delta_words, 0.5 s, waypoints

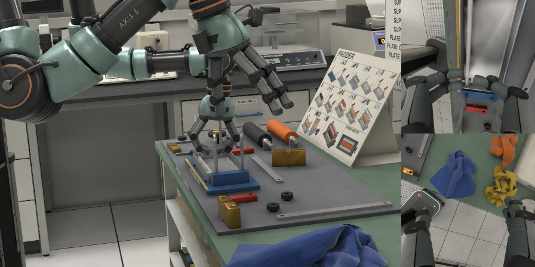R 62 196 1006, 31 95 3, 58 -17 -80, 126, tips 0 -75 146, 12 74 147, -12 74 147. L 5 427 1590, -15 99 -2, 97 15 18, 15, tips 0 17 130, 12 -15 130, -12 -16 131. Base. Camera 1332, -1 23 97, 100 5 0

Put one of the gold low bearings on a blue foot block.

R right 1t500500500i500500500m500500500 L up 8 tipaway 1 tipright 9 open 1t500500500i500500501m500500501 B500500500
